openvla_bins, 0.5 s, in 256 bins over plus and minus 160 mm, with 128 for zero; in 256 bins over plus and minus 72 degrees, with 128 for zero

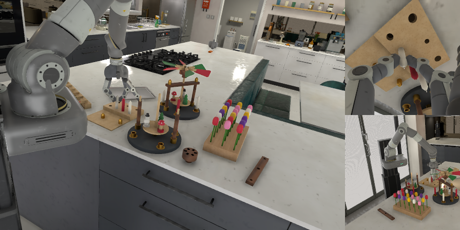R -279 -87 1224, -8 89 45, 94 -8 33, 7, tips 0 -16 175, 30 107 171, 0 15 177, -30 107 171. Base. Camera 569, 14 -89 -43

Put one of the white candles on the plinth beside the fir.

132 102 115 128 128 128 0 128 128 128 128 122 131 128 128 128 128 123 131 128 128 128
